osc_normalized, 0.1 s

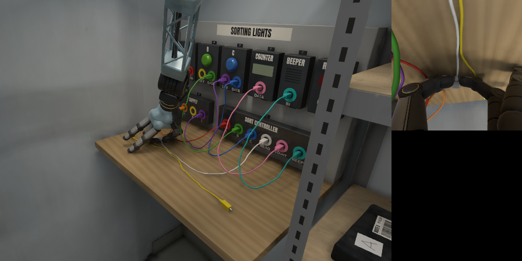R 705 243 7, 2 38 -92, -98 19 6, 9, tips 0 -18 158, 30 123 159, 0 15 160, -30 126 156. Camera 255 -535 447, 57 71 -40, 79 -62 3

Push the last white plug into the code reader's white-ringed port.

[-0.046, 0.003, 0.092, 0.000, 0.005, 0.000, 1.00, 0.000, 0.000, 0.000, 0.000, 0.007, -0.007, 0.000, 0.000, 0.000, 0.000, 0.000, 0.000]
